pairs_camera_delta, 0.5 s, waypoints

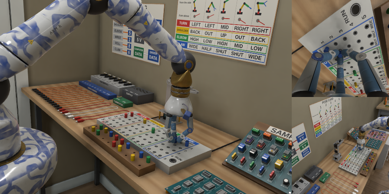R 98 136 900, -6 95 30, -93 -16 33, 7, tips 0 -12 146, 10 6 146, -10 5 146. Base. Camera 415, 7 -95 -29

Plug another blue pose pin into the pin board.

position x=+0 y=+11 z=+4 grip=-7 thumb thumb_x=+0 thumb_y=+8 thumb_z=-3 index index_x=-11 index_y=-6 index_z=-6 middle middle_x=+10 middle_y=-6 middle_z=-6 | base forward=+0 left=+0 turn_left=+0.0
